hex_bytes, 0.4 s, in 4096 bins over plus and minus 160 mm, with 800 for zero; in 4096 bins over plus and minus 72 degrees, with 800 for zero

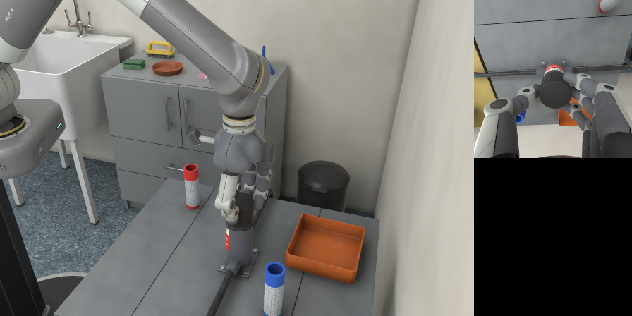R 5 535 696, 0 100 0, 42 0 91, 51, tips 0 -34 176, 30 27 177, 0 40 179, -30 24 176. Camera 696, 0 52 85, 100 0 0

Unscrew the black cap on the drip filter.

7E18077EA7FE8002C6C378007CD81180081C80680081C80580081F802
